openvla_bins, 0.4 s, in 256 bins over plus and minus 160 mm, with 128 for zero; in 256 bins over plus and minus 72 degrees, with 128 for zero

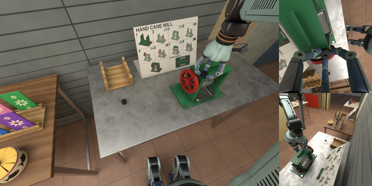R 288 -91 523, 0 57 82, -50 71 -49, 28, tips 0 -22 147, 19 12 147, -19 10 147. Base. Camera 593, 0 -57 -82

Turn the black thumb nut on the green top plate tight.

128 129 128 128 163 177 17 128 145 118 107 117 113 149 116 113 128 128 128
